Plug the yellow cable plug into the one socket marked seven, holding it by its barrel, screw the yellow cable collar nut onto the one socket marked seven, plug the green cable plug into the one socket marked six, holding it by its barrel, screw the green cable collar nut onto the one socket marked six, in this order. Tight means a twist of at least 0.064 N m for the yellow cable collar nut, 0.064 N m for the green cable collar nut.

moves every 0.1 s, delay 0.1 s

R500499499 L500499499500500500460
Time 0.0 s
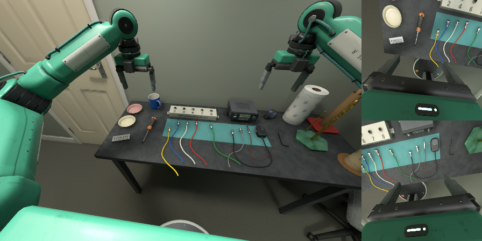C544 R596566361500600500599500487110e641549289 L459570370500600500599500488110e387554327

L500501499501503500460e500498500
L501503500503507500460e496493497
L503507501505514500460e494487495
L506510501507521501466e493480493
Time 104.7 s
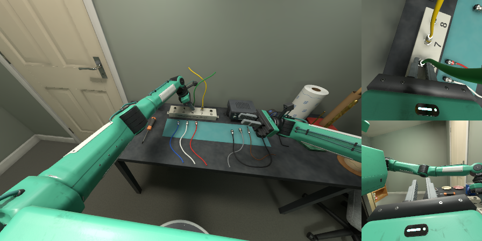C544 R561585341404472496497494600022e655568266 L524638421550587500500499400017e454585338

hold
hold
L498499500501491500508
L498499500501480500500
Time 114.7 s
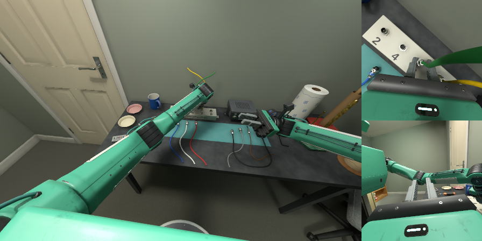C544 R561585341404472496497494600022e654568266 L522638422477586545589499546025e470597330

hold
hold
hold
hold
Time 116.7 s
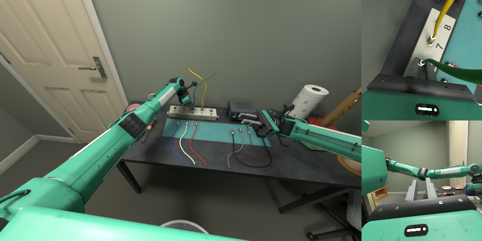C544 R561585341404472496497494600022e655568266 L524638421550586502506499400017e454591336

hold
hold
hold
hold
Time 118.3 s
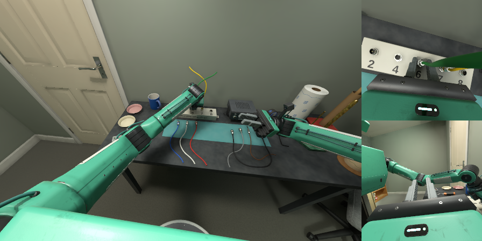C544 R561585341404472496497494600022e655568266 L523638422498587550600500505025e458604330

L498499498499472500500
L498498497500487500500
L497499498
hold
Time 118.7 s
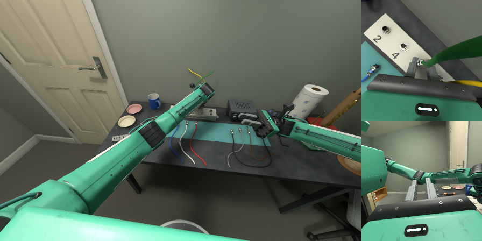C544 R561585341404472496497494600022e654568266 L522638422477587544589500546025e471597329

hold
hold
hold
hold
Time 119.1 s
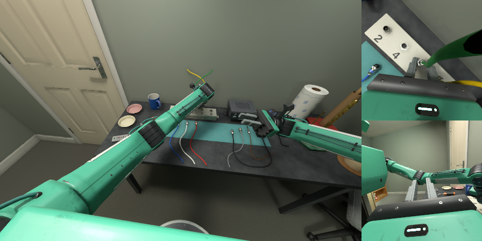C544 R561585341404472496497494600022e655568266 L522638422477587544589500546025e472597329

L499499499500507500490
L499499499500517500500
L499499500500530500500
L500499500500540500500
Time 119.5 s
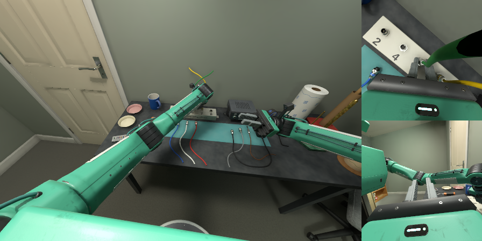C544 R561585341404472496497494600022e654568266 L522638422482587547593500536017e468600330

L500499500500545500500
R499499499 L500499499501546500497e464507503
L500499499501546500500
L500499499500546500500
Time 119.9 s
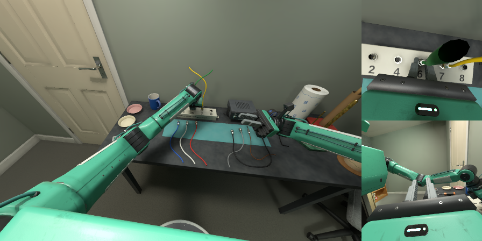C544 R561585341404472496497494600022e655568266 L523638422513587548597500475017e452606330

L500498499500546500500
L499498499501545501500
L499499499501546501500
L499499498501545500500
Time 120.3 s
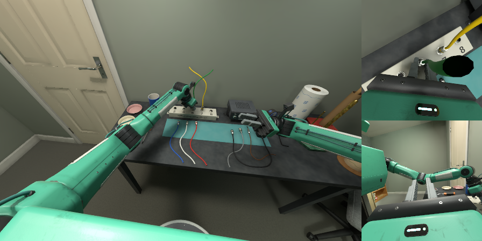C544 R561585341404472496497494600022e655568266 L523638422540587530561499420017e445603332

L500499498501540500500
L499499499501532500500
L499499499501519500500
L499499499501507500500
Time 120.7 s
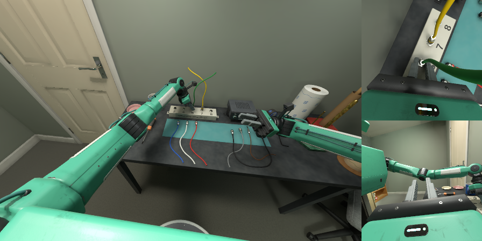C544 R561585341404472496497494600022e655568266 L524638421550586502507499400017e454591336

hold
hold
hold
hold
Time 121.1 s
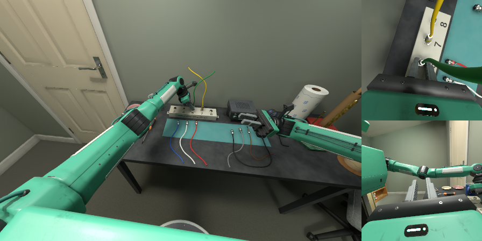C544 R561585341404472496497494600022e655568266 L524638421551586499500499400017e457588337

L499499499501491500508
L499499500500480500500
L499499500500467500500
L498498500500456500500
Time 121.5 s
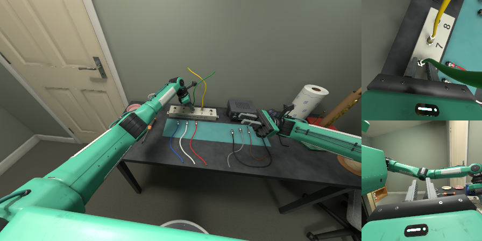C544 R561585341404472496497494600022e655568266 L523638422549587509519499402025e449597335

L498498499500450500500
L499498500500448499500e502520490
L500499500500447499500
L499500500500446499500
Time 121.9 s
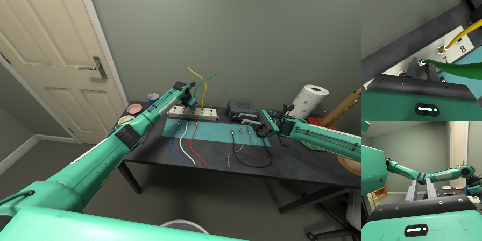C544 R561585341404472496497494600022e655568266 L523638422530587540579500439025e448606330

L498499500499445500500
L498499499499445500500
L499499498500450500500
L499500498500456500500
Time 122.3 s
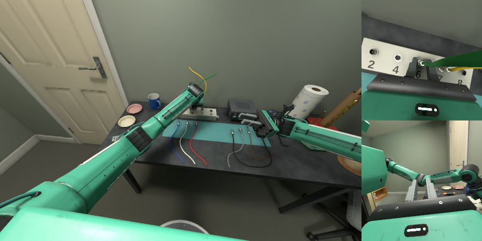C544 R561585341404472496497494600022e655568266 L523638422498587550600499504025e459605329

L498499498500471500500
hold
L497499498500497501500
hold
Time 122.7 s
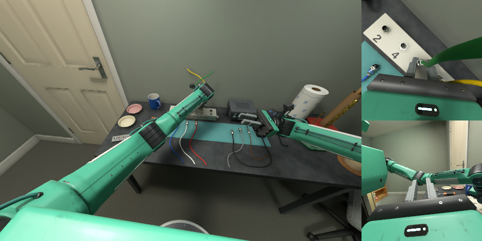C544 R561586341404472496497494600022e654568266 L522638422477587545589499546025e472598329

hold
hold
hold
L499499499499508499490
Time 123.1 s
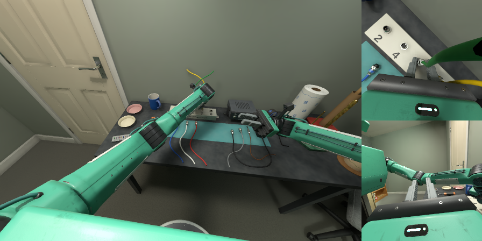C544 R561585341404472496497494600022e655568266 L523638422477586545589500546025e473598329

L499499499500517499500
L499499500500529499500e469516502
L500499500500540500497
L500499500501545500500
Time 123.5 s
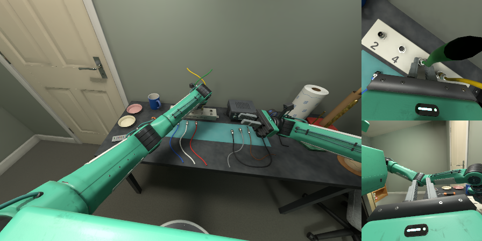C544 R561585341404472496497494600022e655568266 L523638422492587549599499517017e460605329

L500499500501546500500
L500499500501546500500
L500499499501546501500
L500499499501546501500
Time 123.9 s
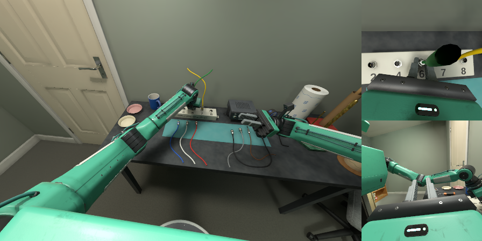C544 R561585341404472496497494600022e655568266 L523638422525587543588499452017e448607330

L500499499501546500500
L500499499501546500500
L500499499501545500500
L500499499501540501500
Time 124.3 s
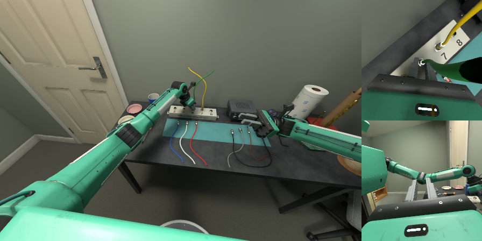C544 R561585341404472496497494600022e655568266 L524638422545586522546499411017e447602333

L500500499501532501500
L500500499501518500500
L500499499501507500500
hold
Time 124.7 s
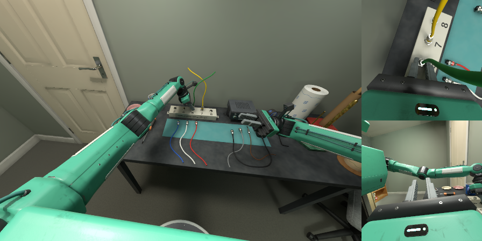C544 R561585341404472496497494600022e655568266 L524638421550586499500499400017e457588337

L499499499
hold
hold
L499499500501490500508
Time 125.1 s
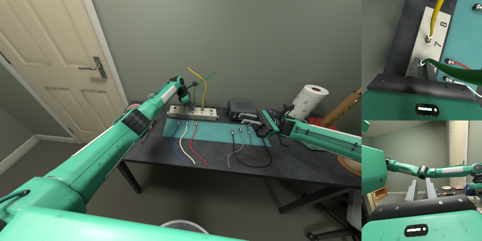C544 R561585341404472496497494600022e655568266 L524638421550587499500499400017e457588337

L499499500500480500500
L499499500500467499500
L498499501500455499500
L498499501500450499500
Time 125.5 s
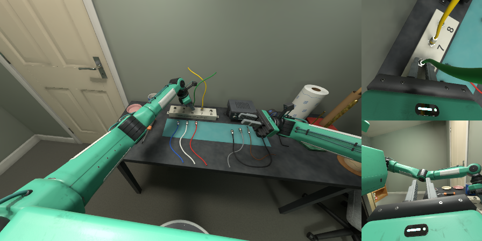C544 R561585341404472496497494600022e655568266 L523638422547587517534500406024e447601333

L499499499500448499500
L499499499500448500500
L499499500499447500500
L499499500499446500500
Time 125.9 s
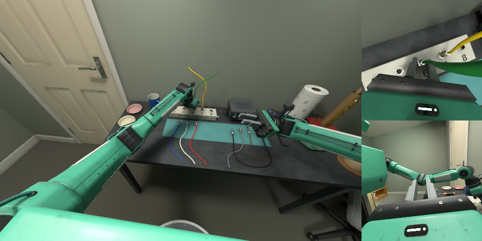C544 R561585341404472496497494600022e655568266 L523638422526587543585500448025e448607330

L498499499500445500500
L498499498500449500500
L498499498500456500500
L498499498500471500500
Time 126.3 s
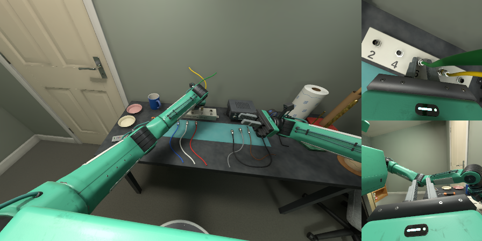C544 R561585341404472496497494600022e655568266 L523638422486587548596499529025e469600329

hold
L497499498500497500500
hold
hold
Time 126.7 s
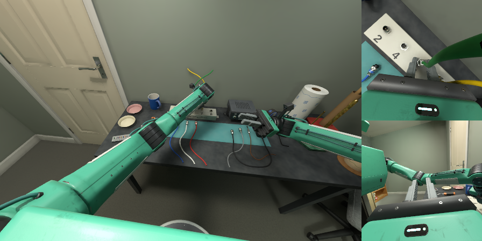C544 R561585341404472496497494600022e655568266 L522638422477587545589499546025e472598329

L500499499
hold
L499499499500500500490
L499499499500505500500
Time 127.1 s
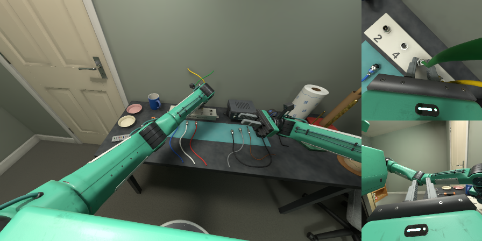C544 R561585341404472496497494600022e655568266 L522638422477587545589499546024e472598329

L500499499500513500496
L500499500500526500500
L500498500500538500500
L500498500500544500500e461515502
